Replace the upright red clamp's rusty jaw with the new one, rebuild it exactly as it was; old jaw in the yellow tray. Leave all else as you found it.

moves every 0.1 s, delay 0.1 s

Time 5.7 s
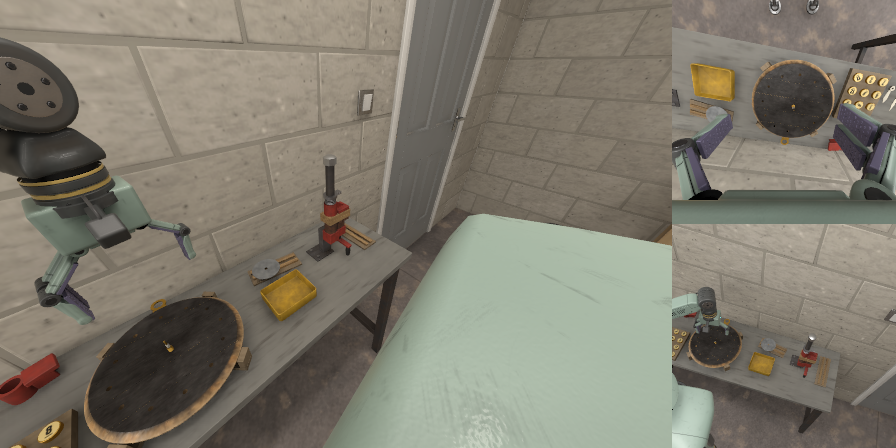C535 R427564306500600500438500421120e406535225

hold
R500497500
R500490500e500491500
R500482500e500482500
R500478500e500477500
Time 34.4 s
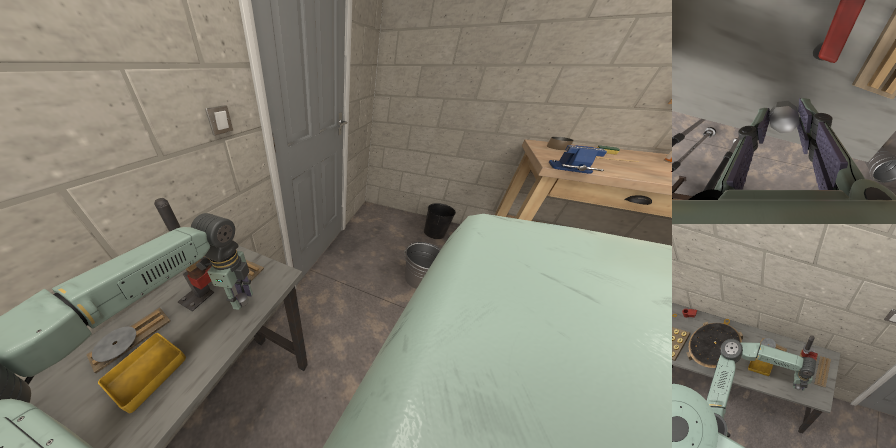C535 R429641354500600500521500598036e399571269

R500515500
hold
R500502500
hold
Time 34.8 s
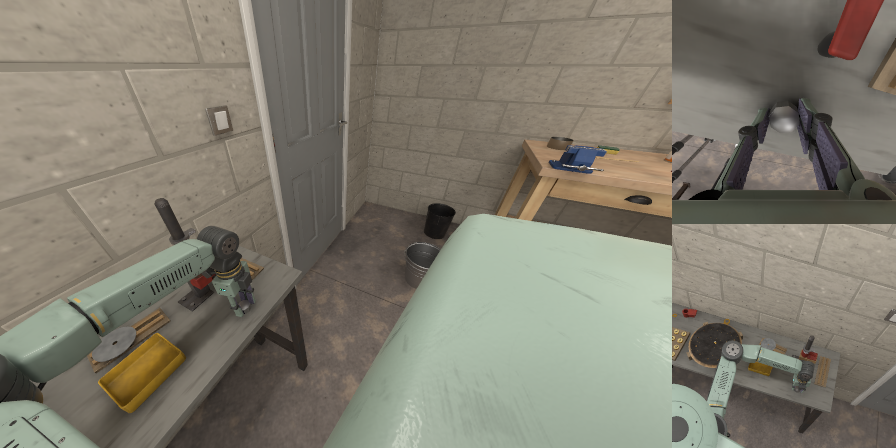C535 R429646354500600500522500597036e399573270

hold
R500500500
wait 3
R500500500500500500514
hold
hold
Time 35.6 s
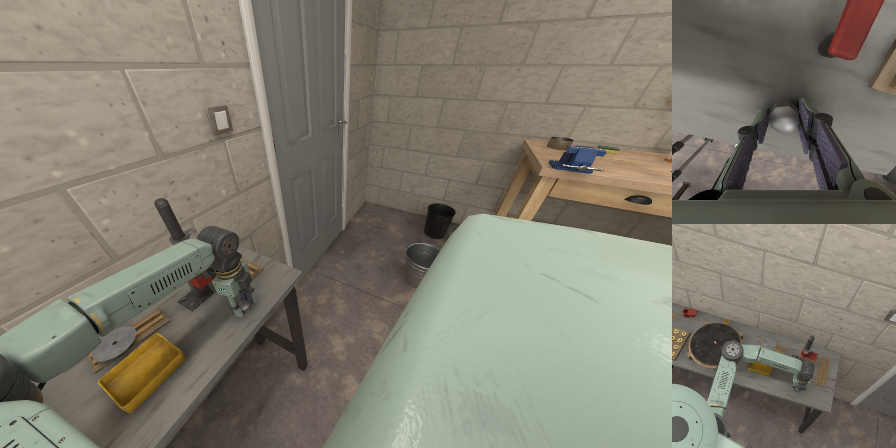C535 R429646354500600500522500597039e399573270

hold
hold
hold
R500497500
R499489500
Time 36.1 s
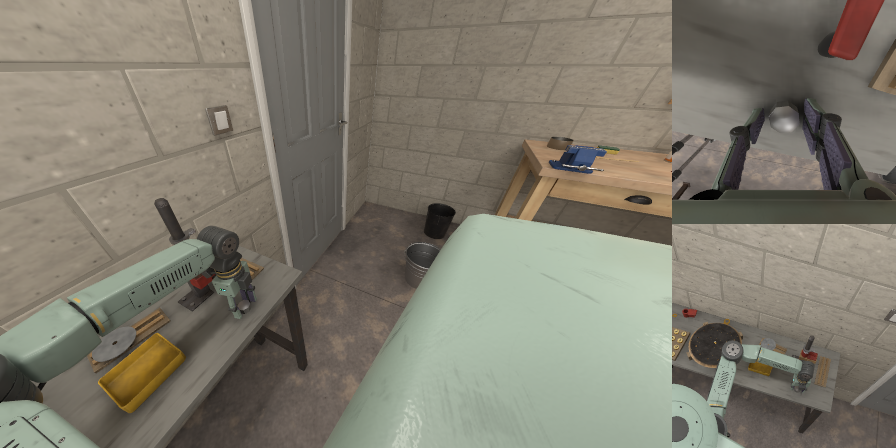C535 R429646354500600500522500597050e399573270

R498480500501501503500
R496473501503502509500
R494471503504503514500
R493476504505503517500
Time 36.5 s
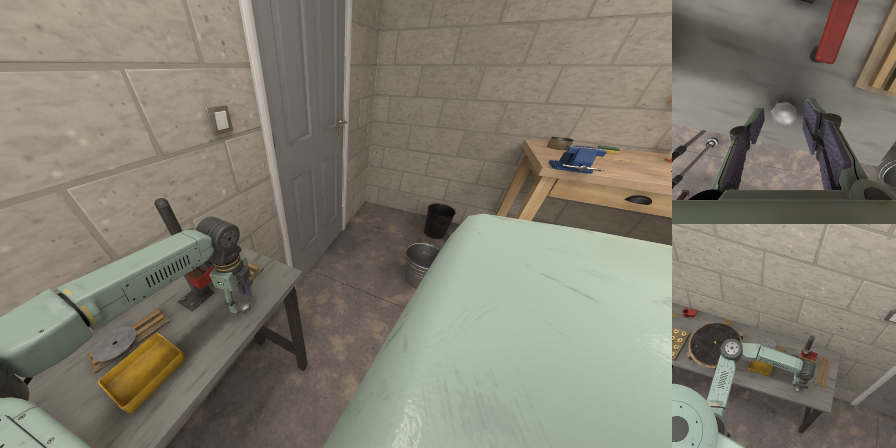C535 R427636354489599504525499597050e400565269

R492482504505504518540
R492485504505504519540
R492484504505504519540
R493484504506504519540
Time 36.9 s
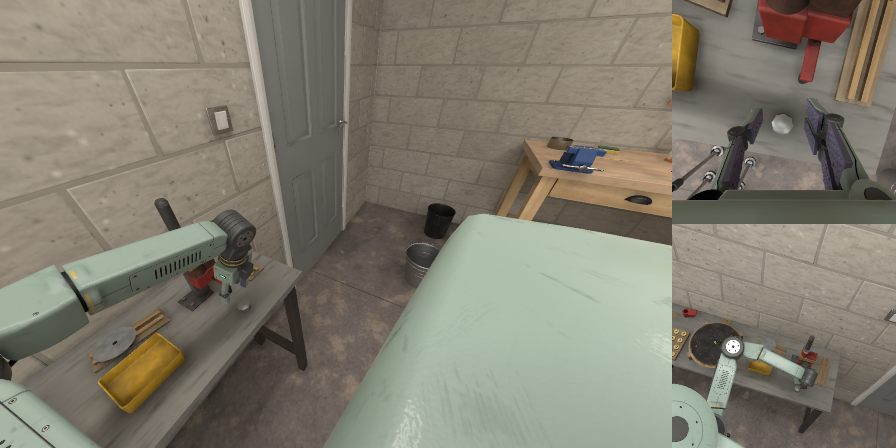C535 R424630356467594511530499596057e402557270

R492483505506504519540e504494505
R492484504506504519540e502500505
R492484504506504518536e504495505
R493483504507504519500e503496505
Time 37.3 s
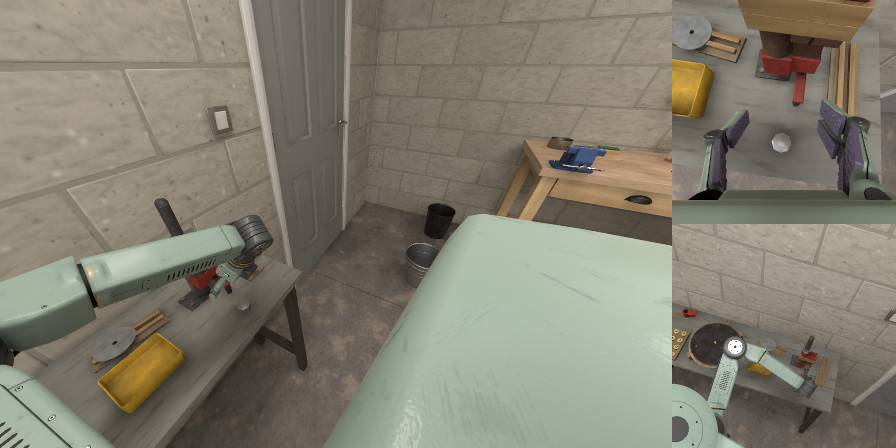C535 R421622358442578523536499593095e405552273

R493483504507504519500e501503505
R493484505508504519500e502501506
R492483505508504519500
R493483504508504518500
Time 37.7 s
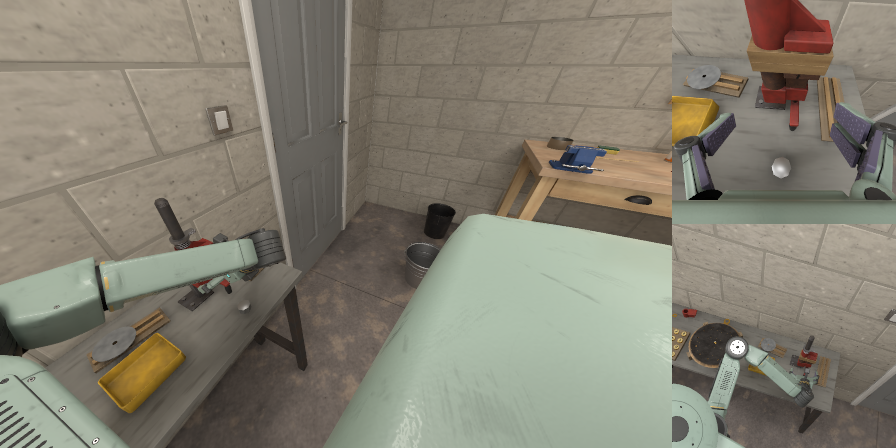C535 R418615360426557535542499591114e406551275

R491484505507504517500
R484485509507503516500
R477489512505502512500
R471494514503502507500
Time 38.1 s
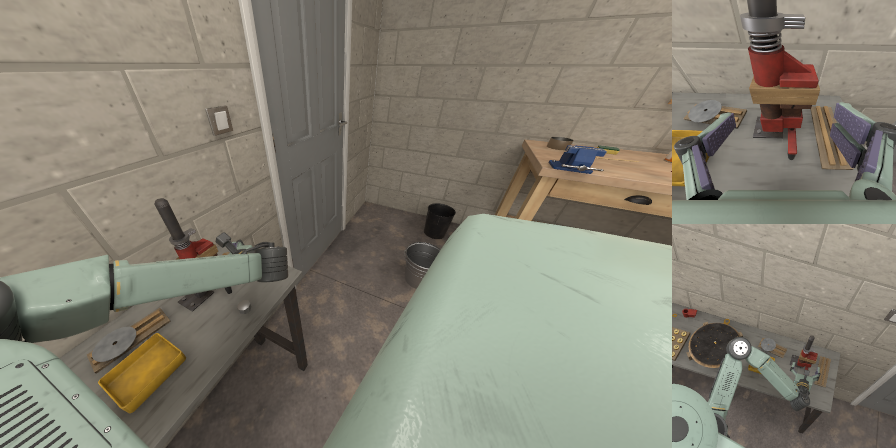C535 R412609363417536543546500589114e408548276

R471498514
R477500511e499499496
R486500507500500500500
hold
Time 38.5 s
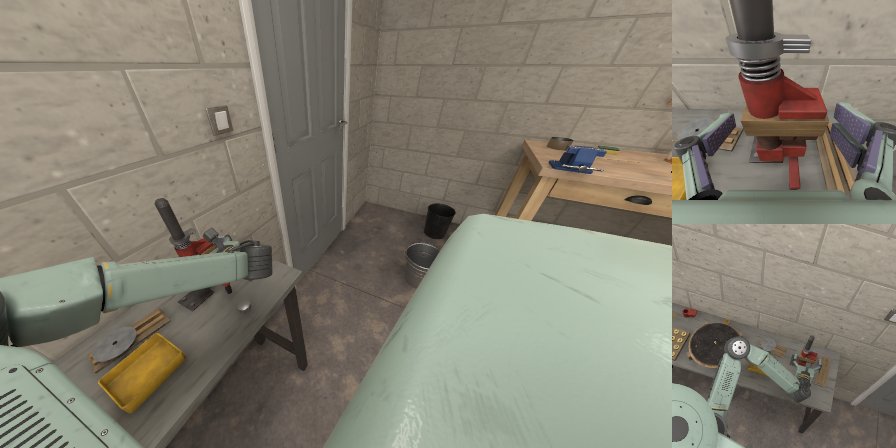C535 R403609368417534544547500588114e407548274

R499500501
hold
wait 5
R501501500
hold
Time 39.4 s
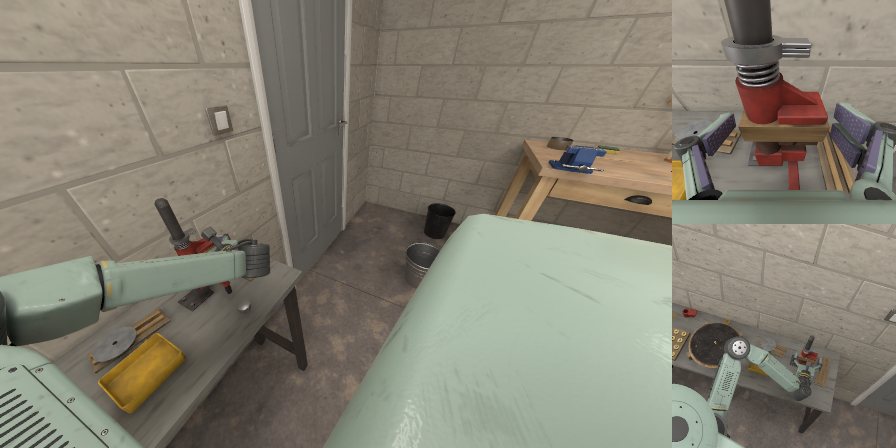C535 R402609368417534544547500588114e407548275

hold
hold
R500500500500500500486
R501499500499499500466
hold
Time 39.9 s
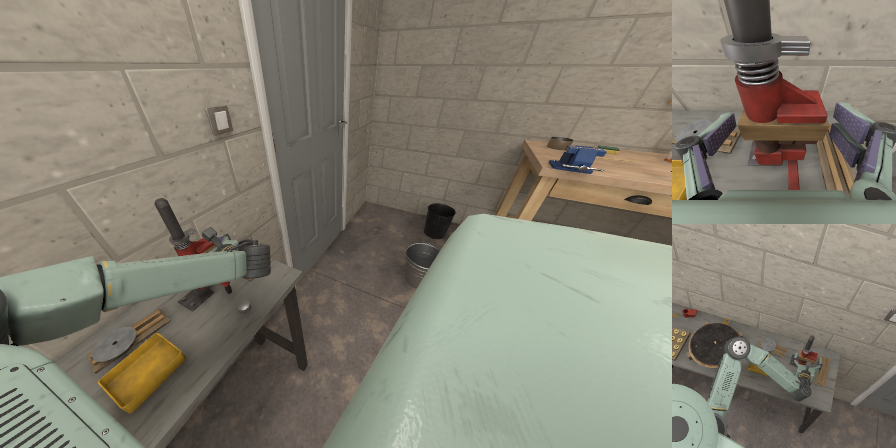C535 R402609368417534544546500589108e407548275

hold
hold
hold
hold
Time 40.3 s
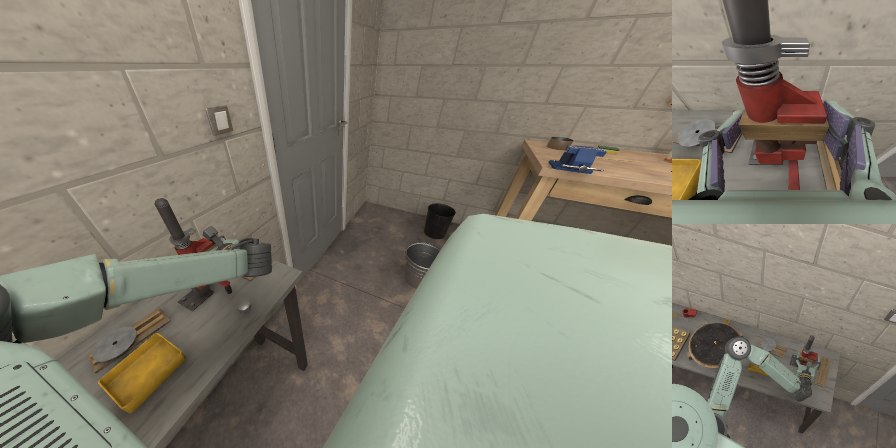C535 R402609368416534543546501589091e407548275

hold
hold
R500500500
R500494500
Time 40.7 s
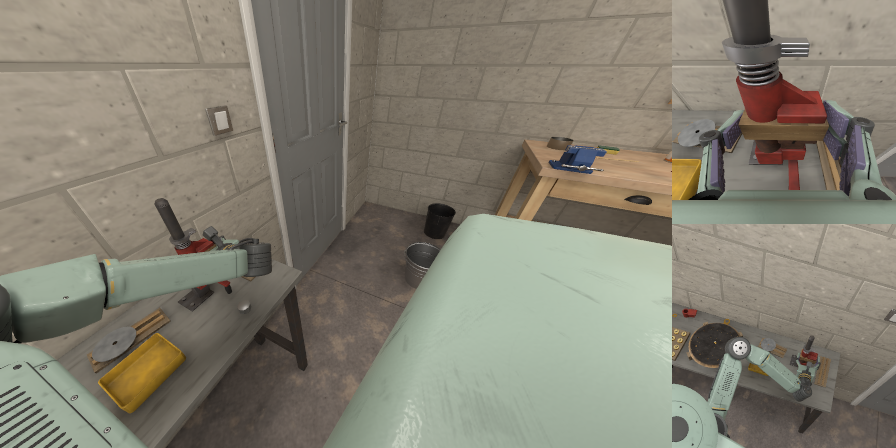C535 R402609368416534543546501589091e407548275

R500485500e496501492
R500469500e495500488
R500458500e497493486
R500451500e497493486
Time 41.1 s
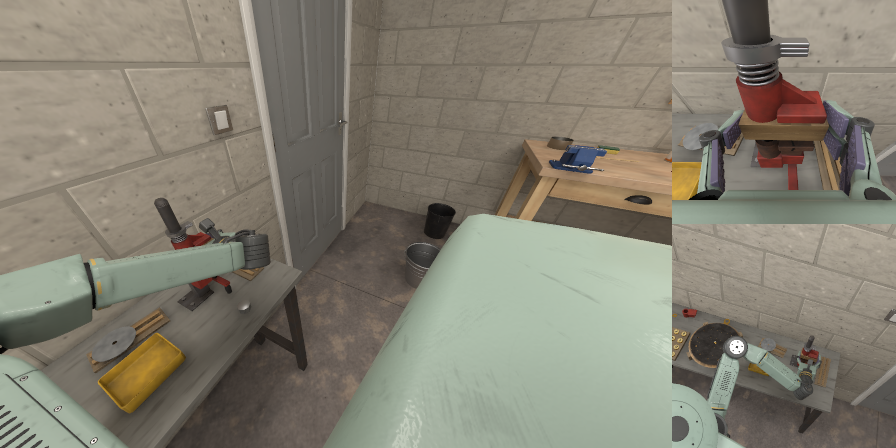C535 R403598368417535543546500589091e406547271

R500452500e498493488
R500452500e498497491
R500453500e498498492
R500452500
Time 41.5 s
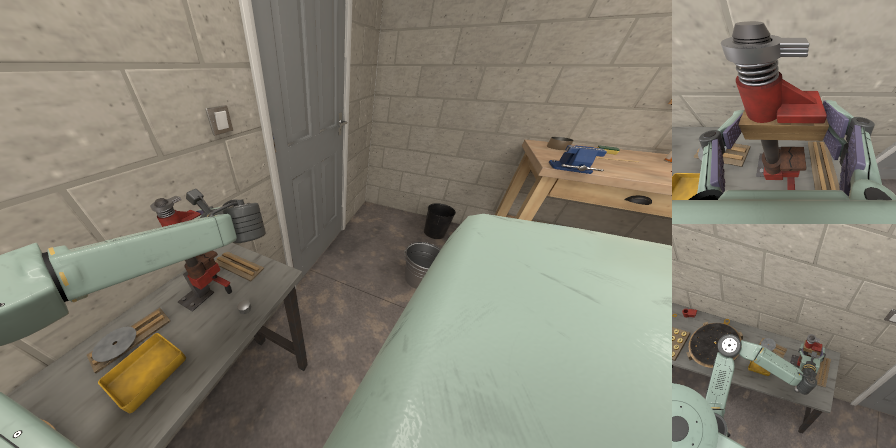C535 R402581368417535543546500589091e405545267

R500452500
R501452500e501495497
R501454500e500498499
R501458502
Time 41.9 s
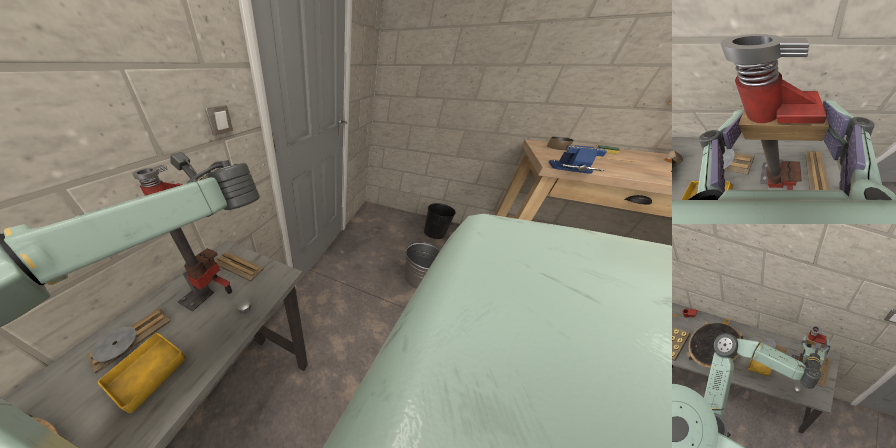C535 R403560368417535543546500589091e406543265

R505461506501500501500
R515474515
R523487526
R528503533
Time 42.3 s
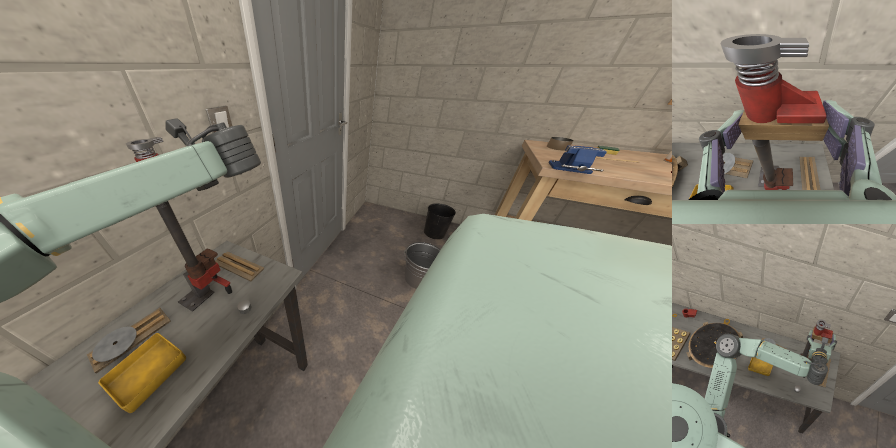C535 R407549374417535543546500589091e411538272

R529514534
R523529527
R517542519
R512551513
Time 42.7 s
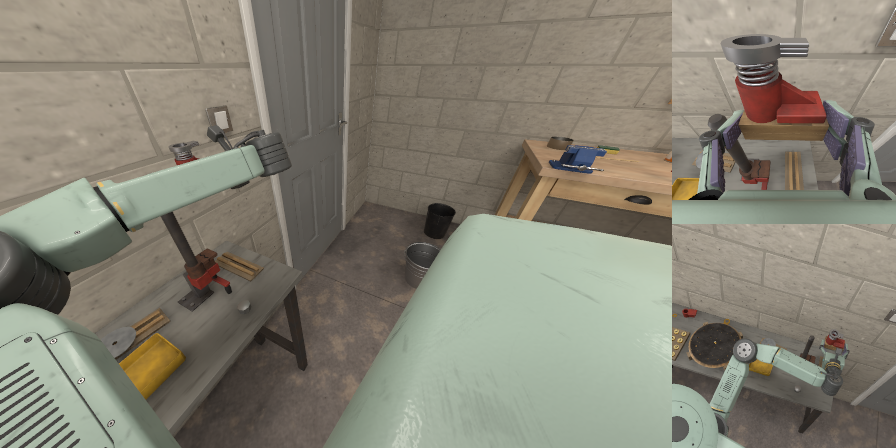C535 R417558385417535543546500589091e416540283

R511554511500501500500e501519516
R510555510e503519516
R509553510e504520517
R508555509e502527517
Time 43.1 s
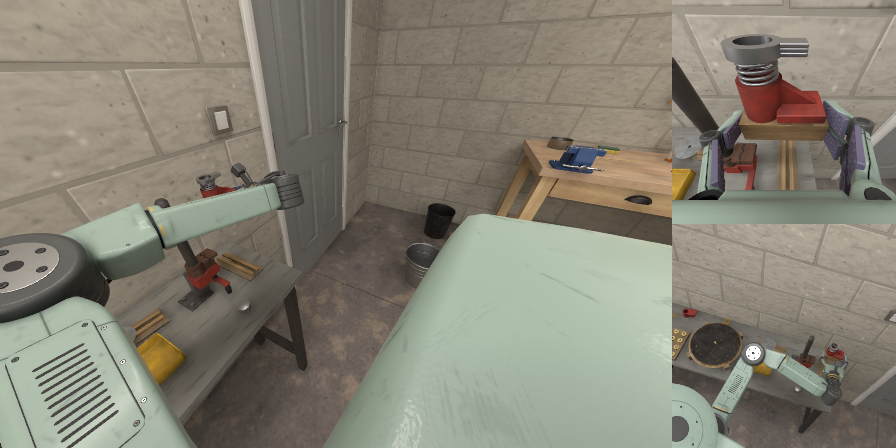C535 R421583390417534544546500589091e417551293

R506553507e502525515
R506556505e506517514
R504554503e507511512
R502554501e509509513
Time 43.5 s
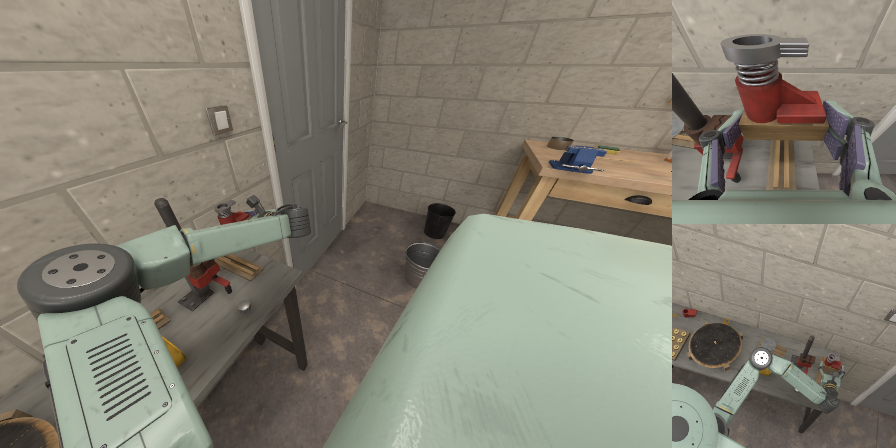C535 R423606393417534544547500589091e420559299

R501553500500501500500e507514512
R500552499e505521511
R501548499e508516512
R500534499e509507510
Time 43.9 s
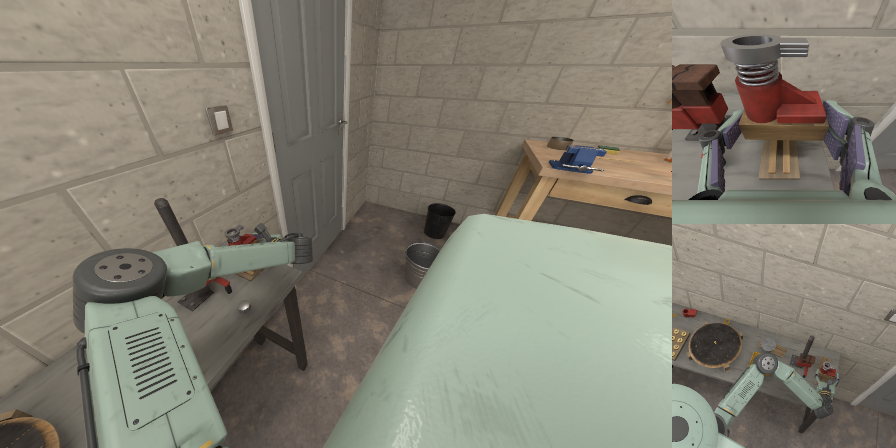C535 R423628393417534544547500588091e423566304

R501521499
R500508499
hold
hold
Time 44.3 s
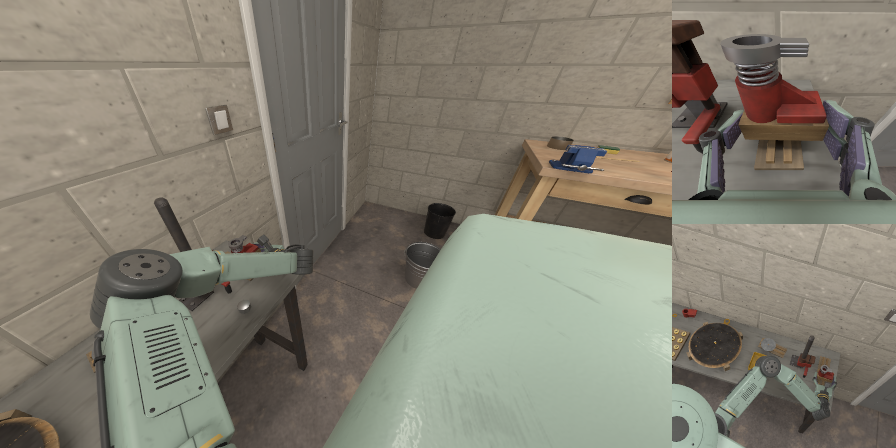C535 R423634393417535544547500588091e424567305

R501499500
hold
hold
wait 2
R500505499
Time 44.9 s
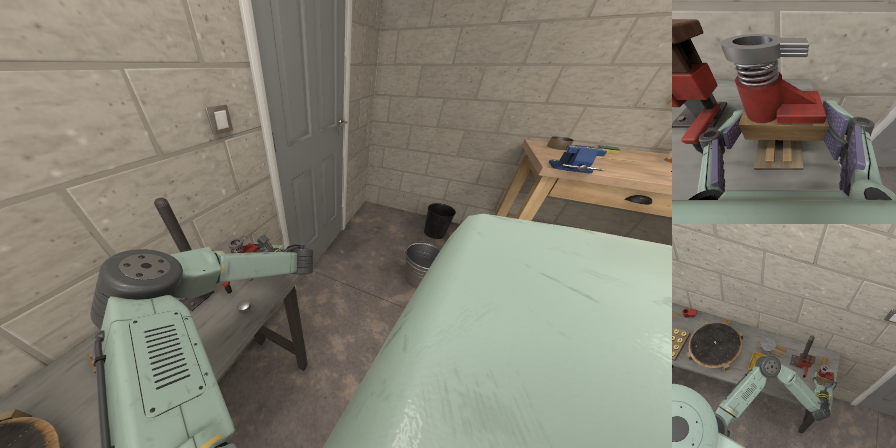C535 R424634393417535544547500588091e424568306

R500512499501500501500
R500518499
R501517500
R501513499
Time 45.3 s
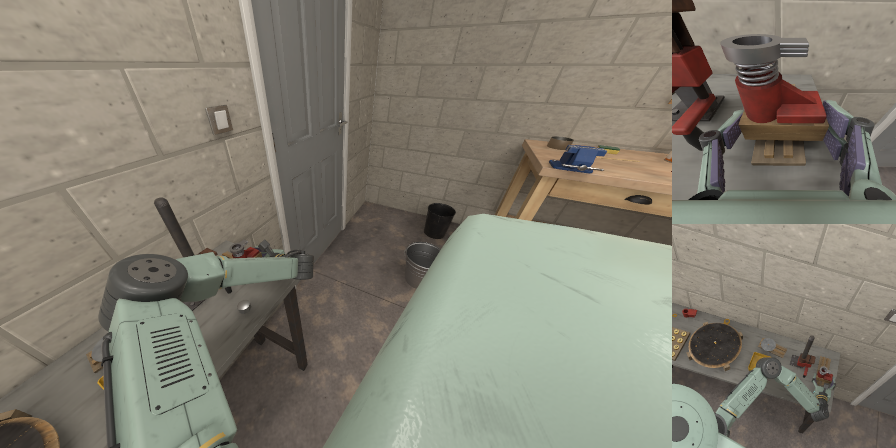C535 R423641392417534544547500588091e425572307

R501508500
R500503500
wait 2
R500499500
hold
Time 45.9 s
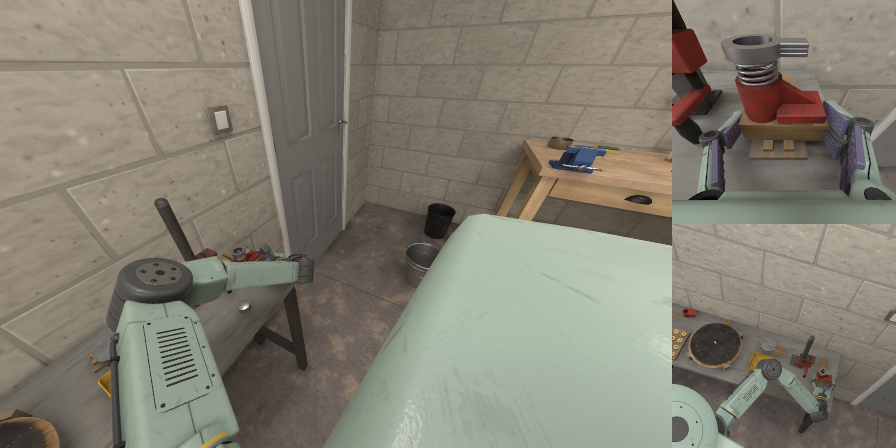C535 R423643393417534544547500588091e425574307

hold
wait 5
R500500500500500500515
hold
hold
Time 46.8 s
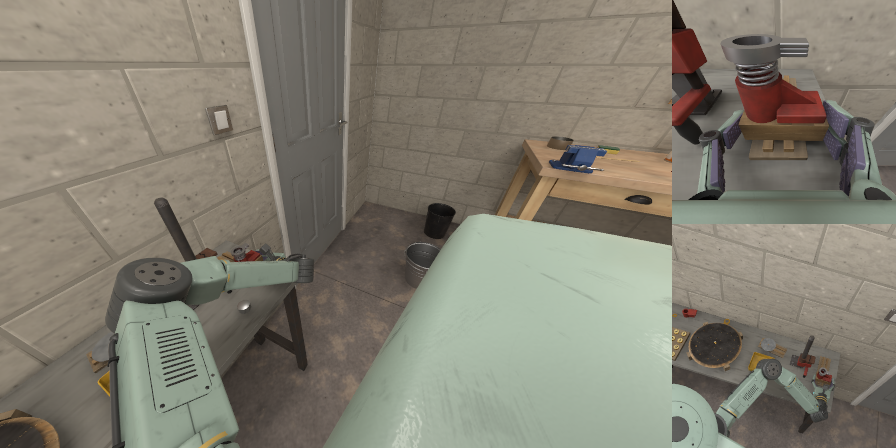C535 R423643393417534544547500588093e425573307

hold
hold
hold
R502500499
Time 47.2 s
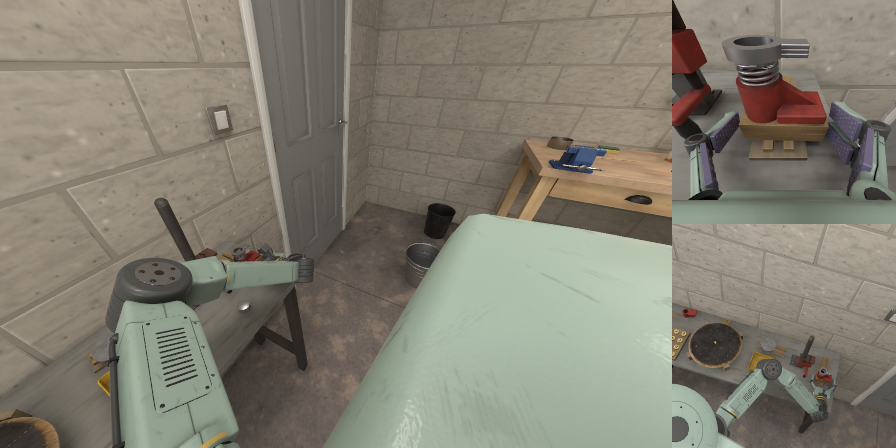C535 R423643393417534544547500588106e425574307

R507499496
R515496492
R524490486
R527483482499500499500e507480503
